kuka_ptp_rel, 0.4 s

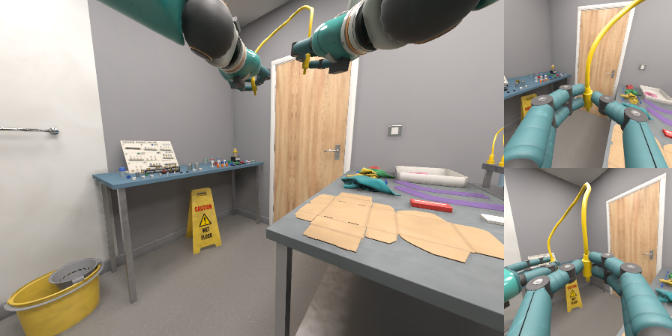R joints 123 52 -107 111 -10 -61 -140, 618 -3 425, 90 39 22, 40 -92 -3, 7, tips 0 -14 144, 12 8 146, -12 11 145. L joints 124 59 -109 106 12 -62 -152, 676 136 405, 100 -3 2, -4 -100 4, 7, tips 0 12 145, 12 -11 146, -12 -12 147. Torso joints 477. Base. Camera 198 21 241, 96 24 -14, 24 -97 0

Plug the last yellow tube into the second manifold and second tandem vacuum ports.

R: PTP_REL {A1 -0.02, A2 -0.05, A3 0.00, A4 -0.08, A5 0.00, A6 0.04, A7 0.01}
R: GRIP(0.0)
L: PTP_REL {A1 -0.04, A2 -0.01, A3 -0.01, A4 -0.07, A5 -0.02, A6 0.06, A7 0.01}
L: GRIP(0.0)
SET_base({forward -33.4, left -47.5, turn_left 0.51})
